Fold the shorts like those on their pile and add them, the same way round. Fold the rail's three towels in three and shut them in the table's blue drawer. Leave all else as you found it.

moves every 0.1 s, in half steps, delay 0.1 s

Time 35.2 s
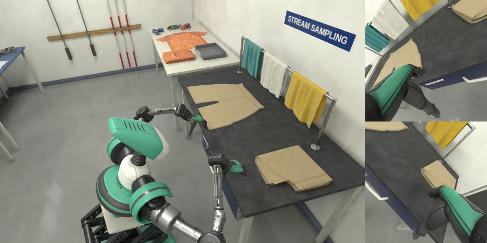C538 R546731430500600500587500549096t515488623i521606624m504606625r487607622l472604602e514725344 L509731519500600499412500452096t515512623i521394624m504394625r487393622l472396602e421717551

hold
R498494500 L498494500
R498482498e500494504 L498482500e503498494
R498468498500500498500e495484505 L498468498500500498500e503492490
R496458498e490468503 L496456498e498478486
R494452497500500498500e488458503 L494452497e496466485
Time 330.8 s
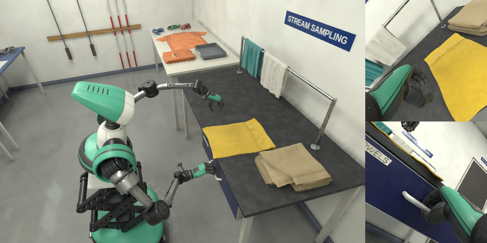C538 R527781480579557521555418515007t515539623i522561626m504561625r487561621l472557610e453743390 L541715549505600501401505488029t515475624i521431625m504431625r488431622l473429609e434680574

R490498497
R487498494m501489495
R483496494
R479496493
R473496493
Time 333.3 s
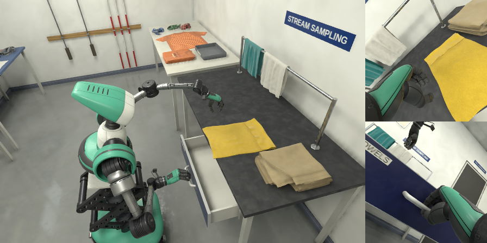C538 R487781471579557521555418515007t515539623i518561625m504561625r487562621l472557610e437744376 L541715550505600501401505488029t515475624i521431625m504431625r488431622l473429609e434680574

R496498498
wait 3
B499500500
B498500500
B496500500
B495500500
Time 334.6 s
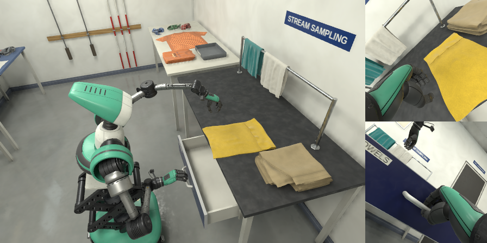C538 R482781470579557521555418515007t515539623i518561625m504561625r487562621l472557610e434744375 L538715549505600501401505488029t515475624i521431625m504431625r488431622l473429609e431680573

B490501500
B488501499
B487500499
B486500500
B486500500
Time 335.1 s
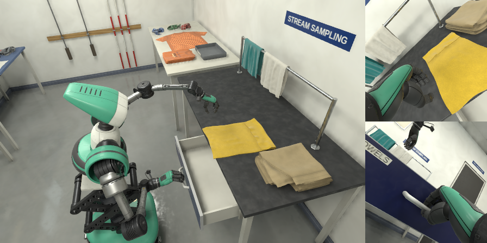C538 R477781468579557521555418515007t515539623i518561625m504561625r487562621l472557610e428744373 L532715547505600501401505489029t515475624i521431625m504431625r488431622l473429609e425680572

B485500500
B485500500
B484501500
B483501500
B483500500
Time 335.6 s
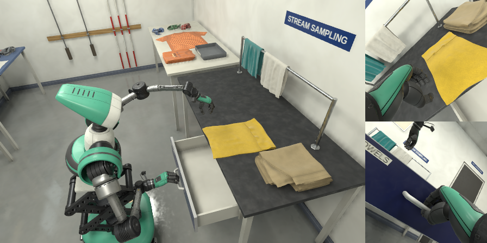C538 R469781466579557521555418515007t515539623i518561625m504561625r487562621l472557610e420744372 L525715545505600501401505488029t515475624i521431625m504431625r488431622l473429609e418680570

B483500500
B483500500
B482501499
B482501499
B482501500
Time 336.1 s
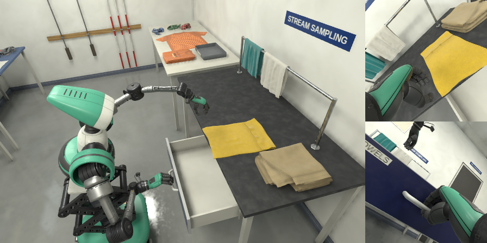C538 R460781464579557521555418515007t515539623i518561625m504561625r487562621l472557610e411744370 L516715543505600501401505489029t515475624i521431625m504431625r488431622l473429609e409680568

B482500500
B482500500
B483500500
B483500500
B483500500
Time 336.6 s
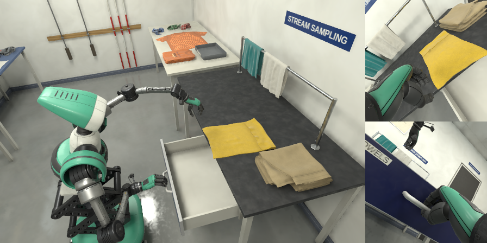C538 R451781462579557521555418515007t515539623i518561625m504561625r487562621l472557610e402744367 L507715541505600501401505489029t515475624i521431625m504431625r488431622l473429609e400680566

B483501500
B484501499
B485500499
B486500500
B486500500
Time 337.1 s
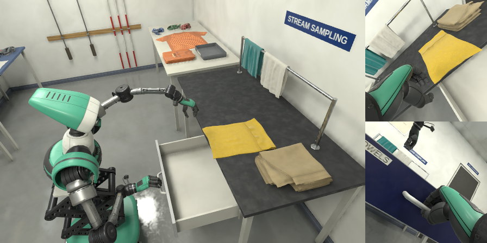C538 R443781460579557521555418515007t515539623i518561625m504561625r487562621l472557610e394744365 L498715539505600501401505489029t515475624i521431625m504431625r488431622l473429609e392680564

B486500500
B487500500
R494498497500500500500 B503500500
hold
hold
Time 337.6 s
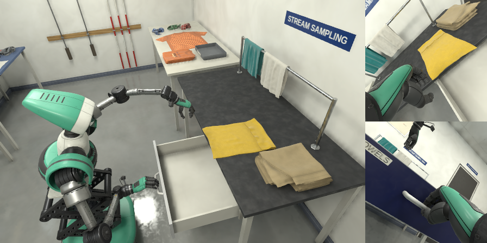C538 R439781459580557521555418515007t516541623i518563626m504563626r487563622l472557610e390744365 L493714537505600501401505489029t515475624i521431625m504431625r488431622l473429609e387680563

hold
hold
hold
hold
hold
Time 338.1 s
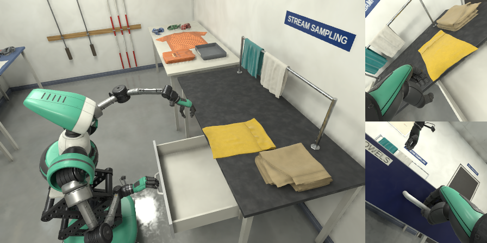C538 R439781459579557521555418516007t515540623i518562626m504562625r487562621l472557610e390744364 L495714538505600501401505489029t515475624i521431625m504431625r488431622l473429609e388680563

hold
hold
R498498500500500500500
hold
hold
hold
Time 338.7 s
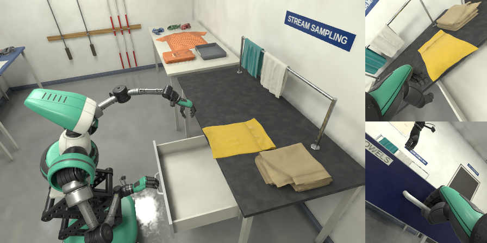C538 R439781459579557521555418516007t515540623i518562626m504562625r487562621l472557610e390744364 L495715538505600501401505489029t515475624i521431625m504431625r488431622l473429609e388680563

hold
Rt503526488i502482494m501492497r501497499 Lt500504500i500496500m500496500r500495500l500495500
Rt501508497i501495498m500498499r500499500 Lt500507500i500492500m500492500r500492500l500492500
Rt500499500i499500500m500501500r500501500l500501500
Rt500499500i499501500m500501500r500501500l500502500 L498500498498498500500
Rt500499500i499501500m500502500r500502500l500503500
R500500500t500498500i499502500m500502500r500503500l500503500
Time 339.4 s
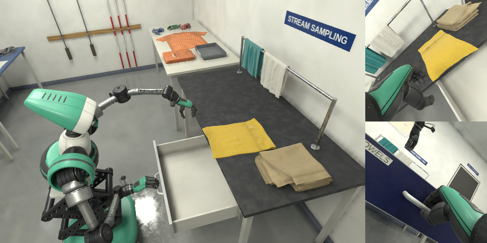C538 R439780459579557521555418516011t516538624i518564626m504564626r487564622l472558610e390744364 L495715537505600500401505488043t515482624i521424625m504424625r488423622l472421609e388680563

Rt500492500i500505499m500505499r500506500l500507500 L500498500
Rt500485500i501510499m500510499r500511500l499513500 L500498498498500500500
R500498500t500483501i502512500m500513500r500512500l500515500
R498498500i502507500m500508500r500508500l501511500 L500500498498498500500
R490494497m500502500r500502500l501507499
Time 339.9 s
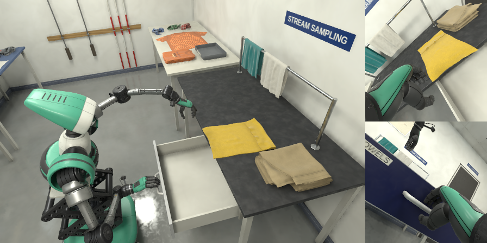C538 R439780459579557521555418516039t515522624i519576626m504577625r487577622l472574610e390744364 L495715537505600499401505488044t515482624i521423625m504423625r488423622l472421609e388681563

R483492494t500497500i501500500
R473486493i501500500 L498498498498498498500
R469480492
R475474493
R484470496 L500500498498500500500
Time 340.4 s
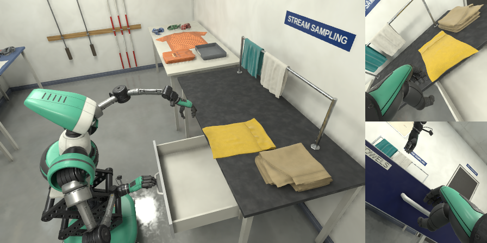C538 R433777457579557521555418516044t515517624i521576626m504577625r487577622l472579609e389743362 L495715537506600498401506486044t515482624i521423625m504423625r488423622l472421609e388681563

R494458499 L500500498
R502446500502500498500 L500500498498498500500
R506434501 L498498498498498500500
R510430501502502498500e515486494 L498498498498498500500
R512432503e519486496 L500498498498498500500
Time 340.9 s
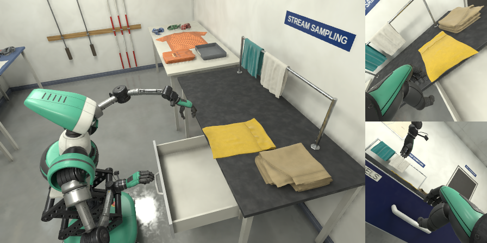C538 R433764457580557521555418515044t515517624i521576626m504577625r487577622l472579609e389741359 L495715536506600496401506485044t515482624i521423625m504423625r488423622l472421609e388681563

R516438504 L500500498498498500500
R526448505499500508500
R537456509498498518500 L498500498498500500500
R553464514497498522500 L500500498498498500500
R566468518497498522500 L500500498498498500500
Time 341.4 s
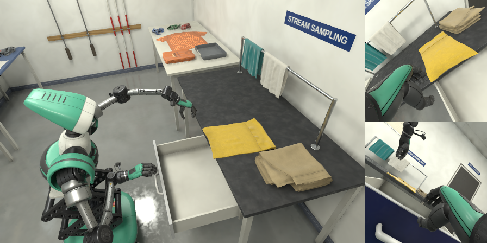C538 R440750459575563521561422515044t515517624i521576626m504577625r487577622l472579609e394737359 L495715535506600495401505484044t515482624i521423625m504423625r488423622l472421609e388681563

R580468520497496522500e546480516 L500500498498498500500
R586468521497496522500e552478520
R590468523497498522500e551480526 L500498498498500500500
R590468523497498522500e548482532 L500498498498500500500
R586464521497498524500e548478532 L498498498498498498500
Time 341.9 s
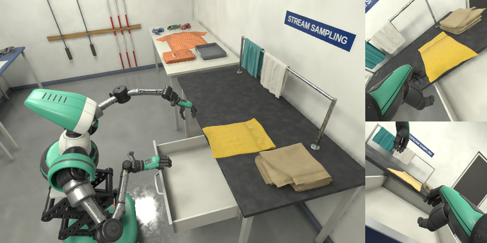C538 R461743465560577520575437519044t515517624i521576626m504577625r487577622l472579609e405733364 L495715535507600493402505482044t515482624i521423625m504423625r488423622l472421609e388681563

R578464520497498526500e548476536 L498500498498498500500
R576460519497496528500 L500498500498498500500
R574458517497496528500 L500500498
R572456517495496528500 L498500498498500500500
R571456517495498528500 L500500498498500500500
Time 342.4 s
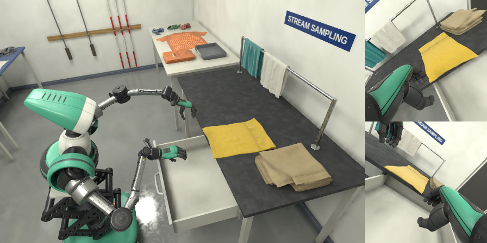C538 R480734470539590519587457524044t515517624i521576626m504577625r487577622l472579609e417726373 L495715534507599492402506481044t515482624i521423625m504423625r488423622l472421609e388681564

R569456516497498526500 L500498500498498500500
R565456516497498524500
R561458515497498522500 L498498498
R557458513498498520500 L498498498498500498500
R553462512498498520500
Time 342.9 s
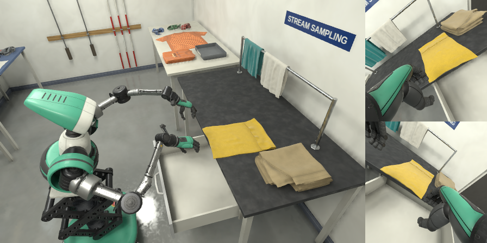C538 R497723474517597516594479527044t515517624i521576626m504577625r487577622l472579609e428717388 L495715534508599491402506480044t515482624i521423625m504423625r488423622l472421609e388681564

R551464512498498518500 L500500500498498500500
R545466512498498516500
R537472509499498512500
R522482505499500506500
hold
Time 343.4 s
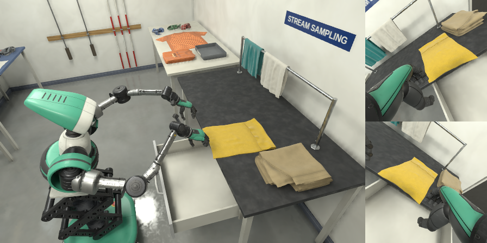C538 R508715477502599514595494529044t515517624i521576626m504577625r487577622l472579609e434706402 L495715534508599490402506479044t515482624i521423625m504423625r488423622l472421609e388682564

R500498500
hold
hold
B502500500
B507500500
B512499500
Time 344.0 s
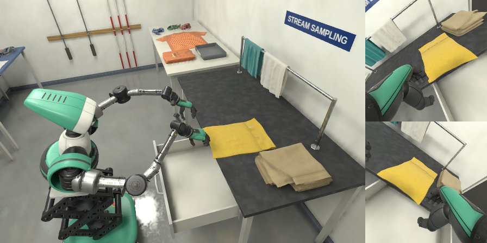C538 R508715477502599514596494529044t515517624i521576626m504577625r487577622l472579609e435706403 L495715534508599490402506479044t515482624i521423625m504423625r488423622l472421609e388682564

L504502500 B516499500
B520499500
B525499500
B528499500
B530499500
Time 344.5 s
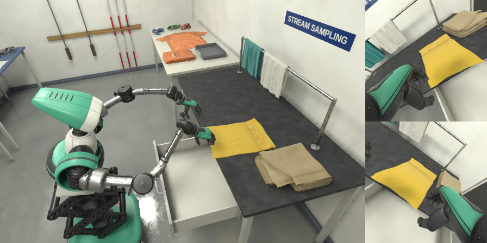C538 R517715479503599514596494529044t515517624i521576626m504577625r487577622l472579609e444706405 L504715536508599490402506479044t515482624i521423625m504423625r488423622l472421609e397682566

B533499501
B535499501
B535499500
B535499500
B535499500
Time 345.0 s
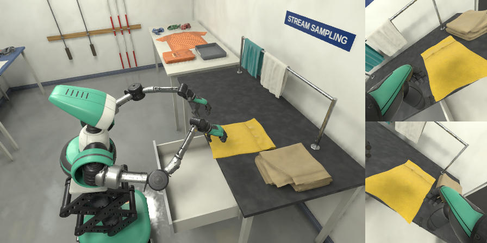C538 R534715483502599514596494529044t515517624i521576626m504577625r487577622l472579609e460706409 L521715540508599490402506479044t515482624i521423625m504423625r488423622l472421609e413682570

B533499500
B531499500
B528499501
B525499501
B521499500
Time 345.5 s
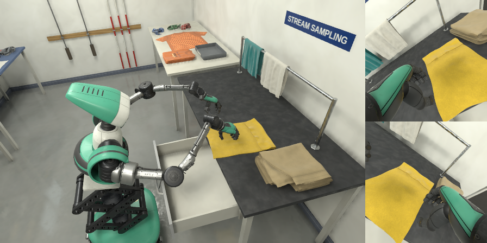C538 R550715487502599514596494529044t515517624i521576626m504577625r487577622l472579609e477706413 L537715544508599490402506479044t515482624i521423625m504423625r488423622l472421609e430682573

B517499500
B513499500
B508500500
hold
hold
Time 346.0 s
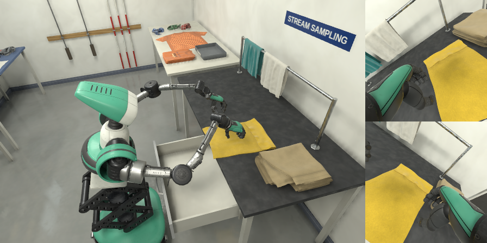C538 R558715488502599514595494529044t515517624i521576626m504577625r487577622l472579609e485705415 L545715546508599490402506479044t515482624i521423625m504423625r488423622l472421609e438682575

hold
hold
hold
hold
hold
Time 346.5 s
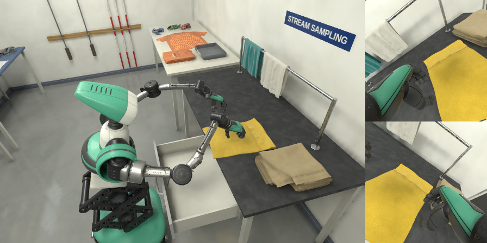C538 R558715489502599514595494529044t515517624i521576626m504577625r487577622l472579609e485706415 L545715546508599490402506479044t515482624i521423625m504423625r488423622l472421609e438682575

hold
R506510503500502500500 L508510501
R513522506 L518522502500502502500
R517532510498504502500 L526532503500504502500
R519536510498506502500 L528536503502506502500
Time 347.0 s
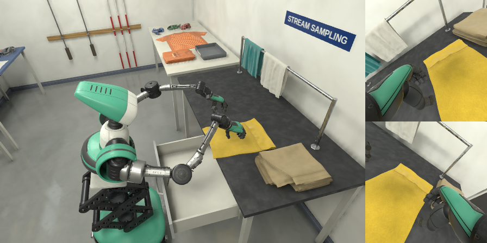C538 R559717489502599514596494528044t515517624i521576626m504577625r487577622l472579609e485706416 L547717546507599489402505479044t515482624i521423625m504423625r488423622l472421609e439683574

R519540510498506502500 L528542503
R519544508498506502500 L528542503502506500500
R519546508498508502500 L528546503500506502500
R517548510498508502500 L526546503500506502500
R513548508500506502500 L520548502502504502500
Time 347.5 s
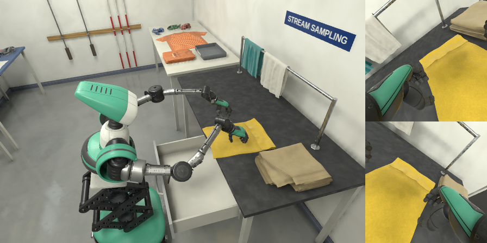C538 R564728492501599511597497523044t515517624i521576626m504577625r487577622l472579609e484708421 L554728547505599490401503485044t515482624i521423625m504423625r488423622l472421609e445688567

R509546505500504502500 L514546502502504500500
R508544503500504500500 L510542499
R503542504 L508540501
R502538502 L506536499
R502534502 L504532500
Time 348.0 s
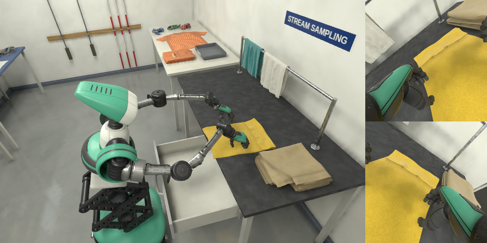C538 R567740493500599511598498519044t515517624i521576626m504577625r487577622l472579609e483711424 L558740547504599490401502487044t515482624i521423625m504423625r488423622l472421609e448693562

R502530502 L502526500
R500522502 L502522500e502502496
R500510500
hold
L498498498
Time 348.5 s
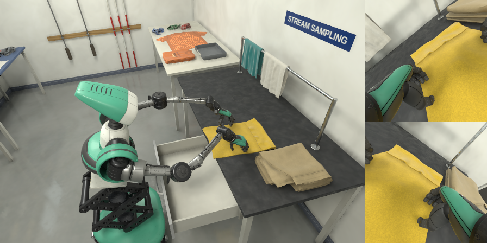C538 R567747494500599511598498519044t515517624i521576626m504577625r487577622l472579609e482714425 L559747547504599490401502487044t515482624i521423625m504423625r488423622l472421609e449696561

hold
hold
R500502500 L500502500
R500506500 L500504500
R498508500 L500506500
